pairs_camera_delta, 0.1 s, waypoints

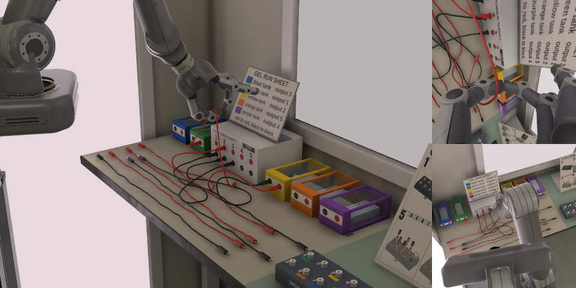R 18 -90 1808, 57 65 51, 72 -69 7, 0, tips 0 -11 159, 30 94 176, 0 7 162, -30 102 174. Base. Camera 1590, -1 -93 -36

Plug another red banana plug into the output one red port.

position x=+0 y=-7 z=-4 thumb thumb_x=+0 thumb_y=+5 thumb_z=-3 index index_x=+0 index_y=+0 index_z=+0 middle middle_x=+0 middle_y=-10 middle_z=-5 ring ring_x=+0 ring_y=+6 ring_z=-5 | base forward=+0 left=+0 turn_left=+0.1
